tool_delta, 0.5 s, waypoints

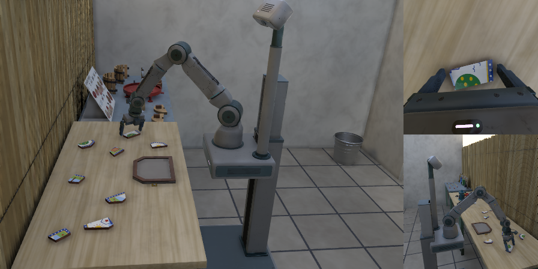R -344 869 2000, -21 94 27, 77 -1 63, 110. Base. Camera 895, 2 40 92, 100 -6 0

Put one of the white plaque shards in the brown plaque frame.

R499500504500501500472 B500500500
